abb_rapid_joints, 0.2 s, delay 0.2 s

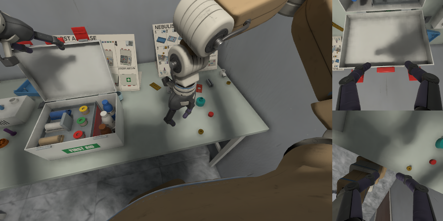R joints 117 22 -107 125 -71 16 -93, 308 -170 174, 0 0 -100, 25 -97 0, 38, tips 0 -27 146, 0 27 146. L joints 123 20 -110 76 -59 0 50, 620 176 350, 68 -12 -73, 18 98 0, 79, tips 0 48 146, 0 -47 147. Torso joints 551. Base. Camera 88 -28 562, 56 -23 -79, -38 -92 0
T_ROB_R: MoveAbsJ [117.2,22.4,-106.5,124.9,-71.3,16.3,-92.9], vmax, fine, tool0;
T_ROB_R: g_MoveTo 37.6;
T_ROB_R: Set_thumb [0.0,-27.1,145.7];
T_ROB_R: Set_index [0.0,27.1,146.3];
T_ROB_L: MoveAbsJ [123.4,19.7,-110.1,76.5,-59.0,-0.5,49.7], vmax, fine, tool0;
T_ROB_L: g_MoveTo 79.3;
T_ROB_L: Set_thumb [0.0,48.5,146.4];
T_ROB_L: Set_index [0.0,-47.4,146.6];
Set_torso [550.6];
Set_base [0.0,0.0,0.0];

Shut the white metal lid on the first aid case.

T_ROB_R: MoveAbsJ [117.1,22.4,-106.5,125.0,-71.2,16.2,-92.8], vmax, fine, tool0;
T_ROB_R: g_MoveTo 37.7;
T_ROB_R: Set_thumb [0.0,-27.1,145.6];
T_ROB_R: Set_index [0.0,26.4,146.7];
T_ROB_L: MoveAbsJ [120.2,-0.4,-119.7,34.3,-56.0,20.0,36.6], vmax, fine, tool0;
T_ROB_L: g_MoveTo 79.7;
T_ROB_L: Set_thumb [0.0,48.7,146.4];
T_ROB_L: Set_index [0.0,-47.7,146.5];
Set_base [-0.1,-0.1,0.0];
